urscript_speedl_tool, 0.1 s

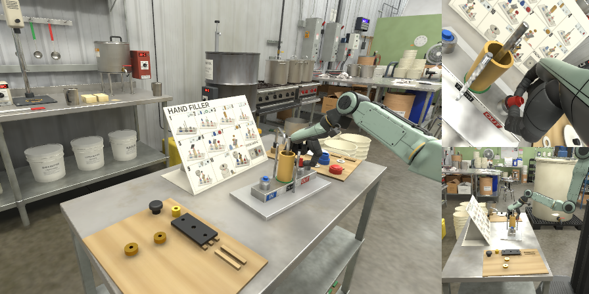R 287 361 794, 4 100 8, -76 -2 65, 7, tips 22 37 129, 25 72 131, 8 54 76, -13 52 67. Base. Camera 437, 1 36 93, 100 -3 0

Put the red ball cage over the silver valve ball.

speedl(in_tool([-0.016, 0.001, 0.003, 0.02, -0.13, -0.01]), a=5)
rq_move(255)
set_thumb([0.000, 0.000, 0.000])
set_index([0.000, 0.000, 0.000])
set_middle([0.000, 0.000, 0.000])
set_ring([0.000, 0.000, 0.000])
set_base([0.000, 0.000, 0.00])
